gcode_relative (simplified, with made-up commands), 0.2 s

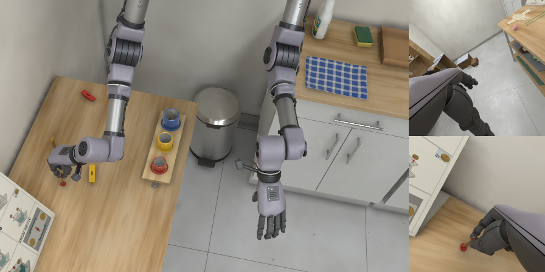R 341 -548 62, 0 -9 -100, -49 -87 8, 0, tips 15 38 125, 21 52 126, 5 44 74, -11 40 66, -27 37 59. L 621 29 202, 0 0 -100, -100 0 0, 96, tips 15 12 123, 26 -105 124, 5 -106 125, -16 -106 122, -40 -102 103. Base. Camera 1185 -339 1452, -56 16 -81, 15 98 10

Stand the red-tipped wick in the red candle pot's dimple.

T1 G91 G1 X0.6 Y1.1 Z17.2 A0.0 B0.0 C4.0 S0.6
T1 M100 (thumb) 0.7 2.1 -1.7
T1 M100 (index) -0.4 -4.1 -1.2
